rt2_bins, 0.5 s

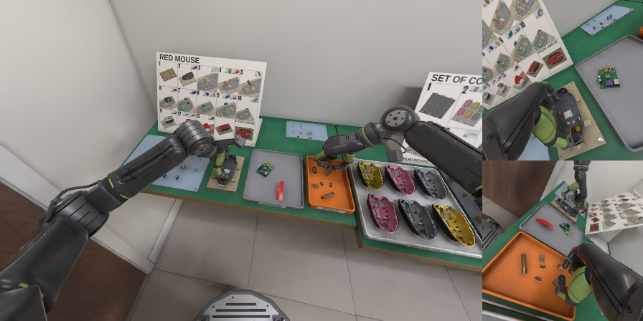R 498 -285 44, 0 -1 -100, 27 96 -1, 6, tips 17 32 107, 18 62 108, 6 44 74, -10 40 66, -22 39 60. L 515 51 28, -12 -13 -98, -98 15 10, 33, tips 15 -15 107, 15 -82 107, 7 -44 71, -10 -41 63, -22 -40 57. Base. Head 0 48. Camera 102 -2 523, 67 0 -74, 0 -100 0

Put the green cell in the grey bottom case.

0 128 128 128 128 128 128 241 128 128 128 128 128 128 128 128 128 128 128 128 128 128 128 137 169 132 132 123 115 177 128 128 128 128 129 128 128 128 129 128 129 130 128 129 130 128 128 128 128 128
